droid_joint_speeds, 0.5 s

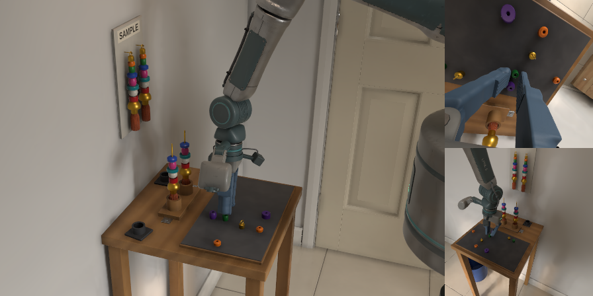R joints -15 64 94 21 23 -23, 561 177 848, -4 13 -99, -31 94 14, 17. Torso joints 364. Base. Camera -44 1178 1609, 47 -76 -45, -85 -53 1

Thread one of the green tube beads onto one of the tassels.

[-0.01, 0.10, -0.07, 0.04, -0.04, -0.03, 0.81, 0.000, 0.000, 0.000, 0.000]
